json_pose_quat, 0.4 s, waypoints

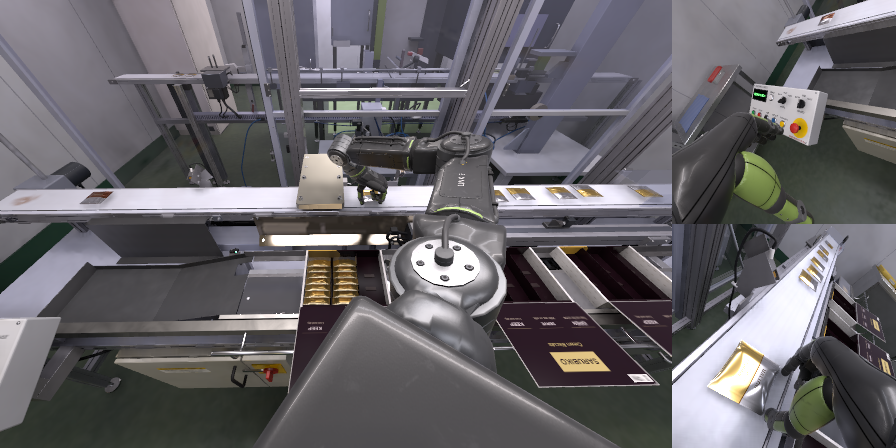R 298 -626 141, 0 -1 -100, -79 -62 1, 29, tips 15 16 124, 15 78 126, 6 43 74, -10 40 66, -21 39 60. L 450 252 360, 0 0 -100, -100 0 0, 96, tips 15 12 123, 21 -106 124, 4 -106 125, -13 -107 122, -28 -104 102. Base. Head -56 45. Camera 67 -69 624, 40 -58 -71, -83 -56 0
{"right": {"position": [0.298, -0.626, 0.141], "rotation": [0.003, 0.900, -0.436, 0.001], "gripper": 0.029, "thumb": [0.015, 0.016, 0.124], "index": [0.015, 0.078, 0.126], "middle": [0.006, 0.043, 0.074], "ring": [-0.010, 0.040, 0.066], "little": [-0.021, 0.039, 0.060]}, "left": {"position": [0.450, 0.252, 0.360], "rotation": [0.001, 0.707, -0.707, -0.001], "gripper": 0.096, "thumb": [0.015, 0.012, 0.123], "index": [0.021, -0.106, 0.124], "middle": [0.004, -0.106, 0.125], "ring": [-0.013, -0.107, 0.122], "little": [-0.028, -0.104, 0.102]}, "base": [0.000, 0.000, 0.000], "head": [-0.976, 0.785]}

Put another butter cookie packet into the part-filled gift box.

{"right": {"position": [0.317, -0.644, 0.141]}, "left": {"position": [0.449, 0.252, 0.360], "rotation": [0.001, 0.707, -0.707, 0.000]}, "head": [-0.973, 0.785]}
